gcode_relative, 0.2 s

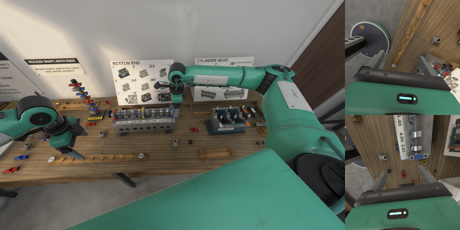R 547 -188 1018, 2 1 -100, 97 -24 2, 91. L 465 261 1028, 0 0 -100, 100 -3 0, 99. Base. Camera 129 -25 1477, 62 -22 -76, -33 -94 0

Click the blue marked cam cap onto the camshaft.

T1 G91 G1 X-47.1 Y-1.6 Z8.3 A0.0 B0.3 C0.0 S97.2
T2 G91 G1 X0.0 Y-0.4 Z0.1
